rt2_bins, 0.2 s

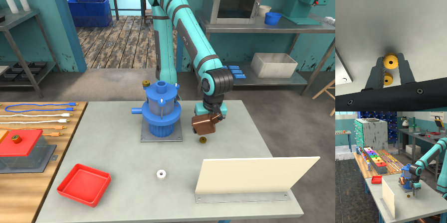R 413 132 28, 0 0 -100, -2 100 0, 24. Camera 927 -60 582, -75 4 -66, 4 100 2

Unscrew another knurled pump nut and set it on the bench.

0 128 128 125 128 128 128 220
